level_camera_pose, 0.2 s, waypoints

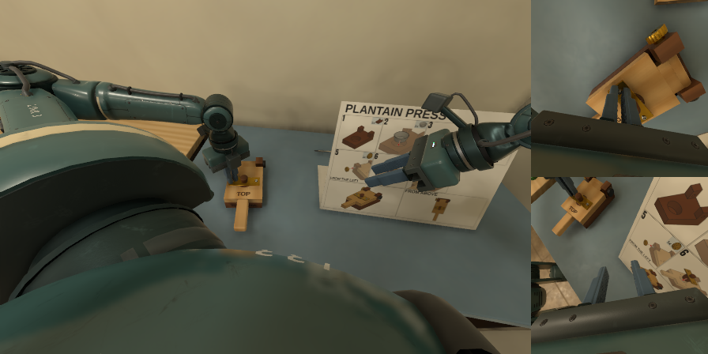R 236 278 255, -48 80 35, 62 2 79, 38. L -100 398 354, 0 100 0, 80 0 60, 7. Base. Head 42 48. Camera 466, 0 74 67, 100 0 0
R559569314452580535562502579038 L475600338500600500580500560007 B500500500 E500500

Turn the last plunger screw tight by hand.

L475600338500600500599500514000
